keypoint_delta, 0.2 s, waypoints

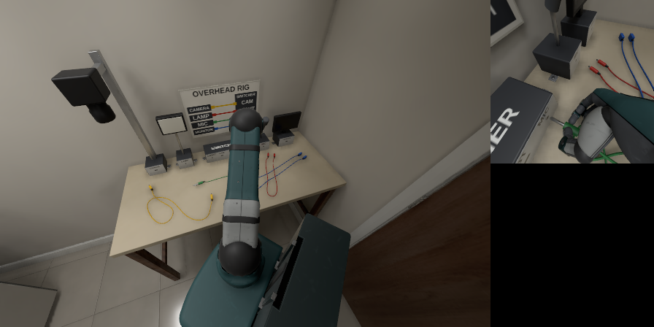R -12 735 757, -58 75 31, 81 53 25, 4, tips 19 31 108, 19 54 109, 7 45 63. Base. Head -59 47. Camera 1629, 0 73 69, 100 0 0

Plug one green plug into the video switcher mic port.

R500500500504502501497498499t498504495i502487491m500500499 B500500500
